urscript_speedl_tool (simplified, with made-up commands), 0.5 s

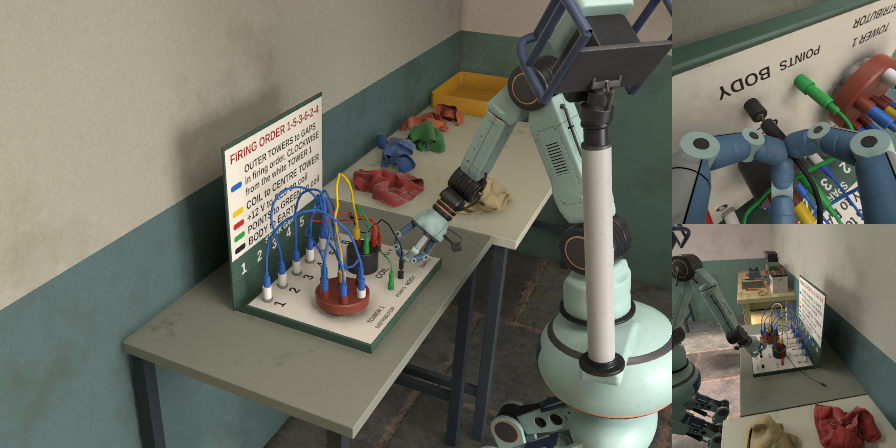R 172 966 1649, -64 73 -25, -67 -68 -28, 1, tips 0 -6 131, 9 3 133, -9 3 134. Base. Camera 1048, 0 47 89, 100 0 0

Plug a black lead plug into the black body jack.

speedl(in_tool([0.001, -0.007, 0.006, 0.00, 0.00, 0.00]), a=5)
rq_move(255)
set_thumb([0.000, 0.000, 0.000])
set_index([-0.001, -0.001, -0.002])
set_middle([0.001, -0.001, -0.002])
set_base([0.000, 0.000, 0.000])
